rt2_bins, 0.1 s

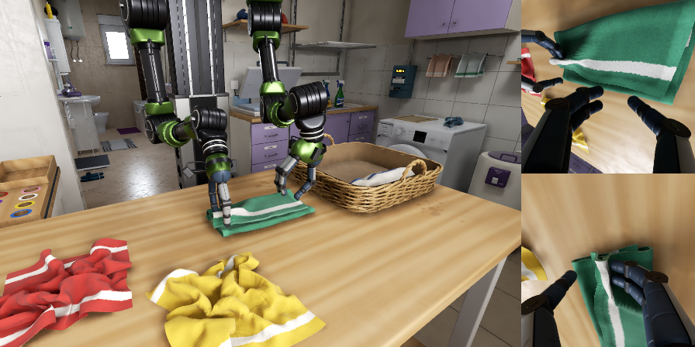R 535 -176 921, 8 -1 -100, -99 14 -8, 49, tips 0 -54 146, 12 12 147, -12 12 147. L 593 -9 965, -6 -47 -88, 13 87 -48, 34, tips 0 37 146, 12 -15 147, -12 -14 147. Base. Camera 1112 -398 1263, -80 47 -36, 51 86 0

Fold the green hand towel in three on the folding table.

0 128 128 131 128 128 128 155 128 128 128 128 128 128 128 128 128 128 128 128 128 128 128 185 128 128 128 128 128 128 128 128 128 128 128 128
